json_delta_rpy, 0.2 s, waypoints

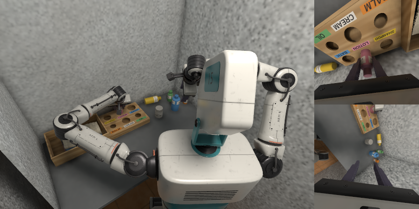R 381 30 1136, 50 -2 -87, 86 -3 50, 57. L 561 383 878, 51 13 -85, -25 97 0, 41. Base. Camera -302 205 1666, 75 -6 -66, -4 -100 4

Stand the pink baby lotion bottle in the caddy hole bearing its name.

{"right": {"rotation": {"roll": 0.0, "pitch": 0.2, "yaw": -0.1}}, "left": {"rotation": {"roll": 0.0, "pitch": 0.1, "yaw": 0.0}, "grip": 0.53}, "base": {"forward": 0.2, "left": 0.0, "turn_left": 0.0}}
